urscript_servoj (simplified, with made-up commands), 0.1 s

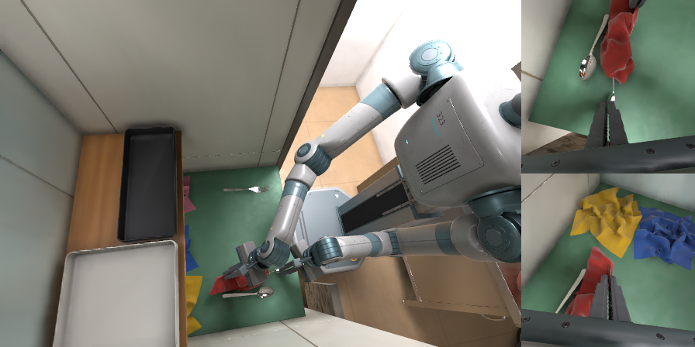R joints 46 -15 -65 59 9 -70 51, 694 223 869, 55 14 -83, 25 -97 0, 4. L joints -5 -6 -2 122 -14 -94 16, 482 235 824, 38 14 -91, 34 -94 0, 5. Torso joints 847. Base. Camera 696 257 1850, -16 -38 -91, -98 13 12
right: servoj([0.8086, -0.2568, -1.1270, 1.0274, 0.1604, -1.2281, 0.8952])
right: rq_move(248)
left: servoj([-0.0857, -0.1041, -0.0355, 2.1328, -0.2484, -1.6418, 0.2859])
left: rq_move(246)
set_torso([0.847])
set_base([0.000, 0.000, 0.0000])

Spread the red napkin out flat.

right: servoj([0.8176, -0.2595, -1.1198, 1.0260, 0.1634, -1.2392, 0.8958])
right: rq_move(244)
left: servoj([-0.0852, -0.1025, -0.0356, 2.1253, -0.2464, -1.6410, 0.2839])
left: rq_move(253)
